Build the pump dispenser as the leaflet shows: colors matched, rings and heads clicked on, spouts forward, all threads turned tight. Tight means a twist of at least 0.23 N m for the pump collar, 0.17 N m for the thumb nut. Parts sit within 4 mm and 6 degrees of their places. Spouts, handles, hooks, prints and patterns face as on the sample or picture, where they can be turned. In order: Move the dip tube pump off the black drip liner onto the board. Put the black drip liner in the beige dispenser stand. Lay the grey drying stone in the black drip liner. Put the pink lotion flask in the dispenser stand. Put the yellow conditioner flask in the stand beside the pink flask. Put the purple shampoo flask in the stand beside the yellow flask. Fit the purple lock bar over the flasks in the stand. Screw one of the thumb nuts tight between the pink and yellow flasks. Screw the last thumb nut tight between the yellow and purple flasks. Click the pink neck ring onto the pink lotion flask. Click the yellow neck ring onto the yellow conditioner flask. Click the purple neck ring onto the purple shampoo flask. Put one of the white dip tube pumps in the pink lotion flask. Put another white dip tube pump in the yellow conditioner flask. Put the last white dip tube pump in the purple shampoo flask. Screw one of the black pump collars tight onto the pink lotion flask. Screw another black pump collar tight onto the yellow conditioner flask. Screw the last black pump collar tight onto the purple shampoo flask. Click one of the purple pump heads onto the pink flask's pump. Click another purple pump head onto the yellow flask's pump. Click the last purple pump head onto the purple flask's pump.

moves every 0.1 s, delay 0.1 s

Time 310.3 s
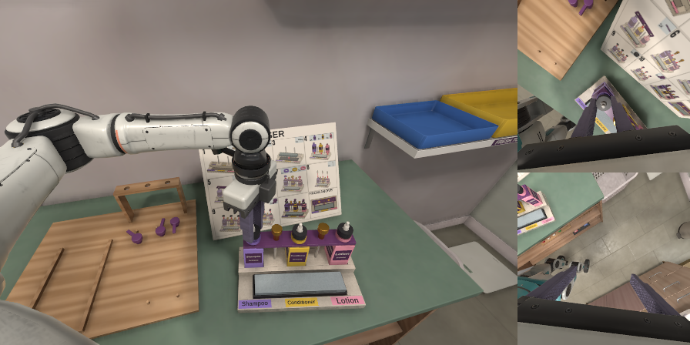C538 R617550236500600500590500456128e612504164 L497607333500600500548500587033e422541327 E526538

L499500500500525500500
L499500500500538500500
L500500500500549500500
L500500500500554500500e499497500
L500500500500554500500
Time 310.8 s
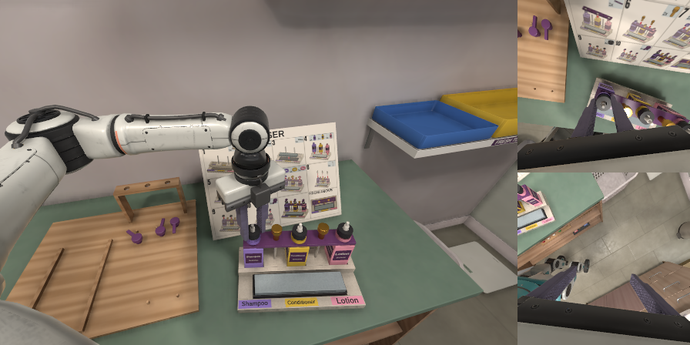C538 R617550236500600500590500456128e612504164 L497607333500600500595500531033e422541327 E526538

L499500500500554501500
L499500500500555500500
L499500500500555500500
L500500500500554501500e502496501
L500500500500554501500
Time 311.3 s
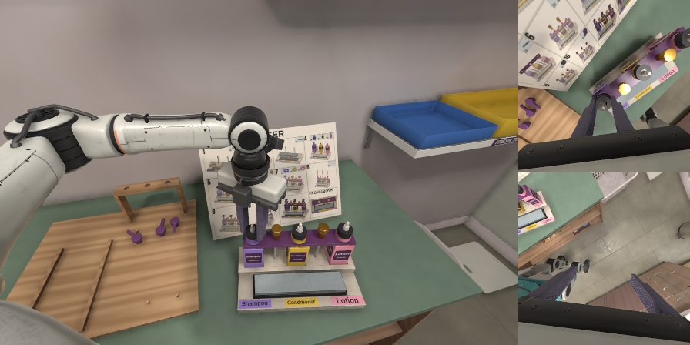C538 R617550236500600500590500456128e612504164 L497607333500600500577500436033e422540327 E526538

L500500500500555500500
L500500500500555501500
L500500500500554501500e500499500
L500500500500554500500
L500500500501555500500
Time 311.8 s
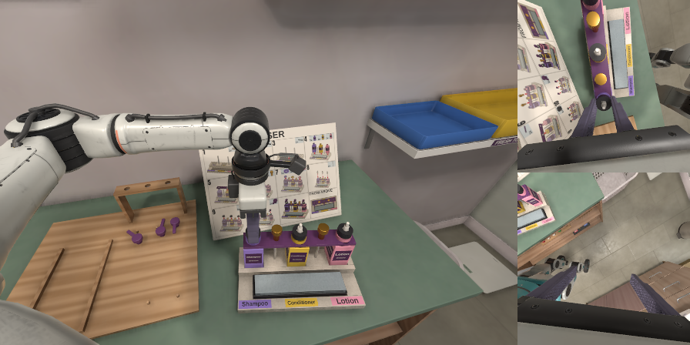C538 R617552236500600500590500456128e613505164 L497609333500600500486500401033e422542327 E526538

L500500500501555500500e499498500
L500500500500555500500
L500500500500554500500
L500500500501554500500
L500500500501555500500e499498500
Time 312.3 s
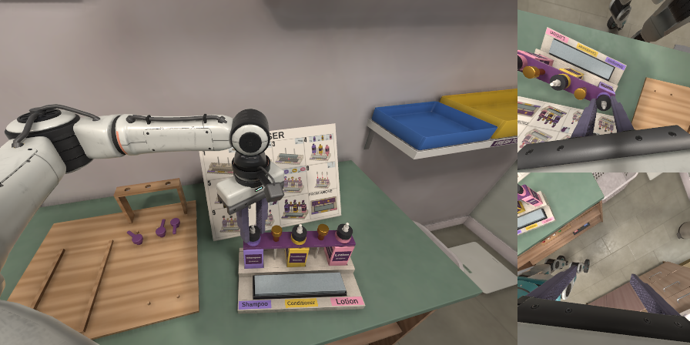C538 R617551236500600500590500456128e613505164 L497609333500600500408500461033e422542327 E526538

L500500500500555500500
L500500500500555500500
L500500500500554500500
L500500500500554500500e498497500
L500500500500555500500
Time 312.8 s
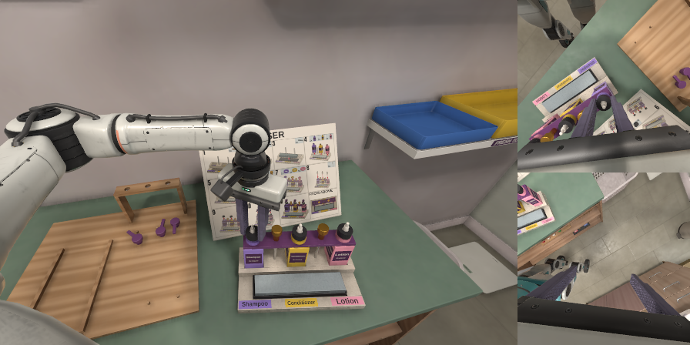C538 R617550236500600500590500456128e612504164 L497608333500600500425500566033e422540327 E526538

L500500500500555500500
L499500500500551500500
L499500500500532500500
hold
hold
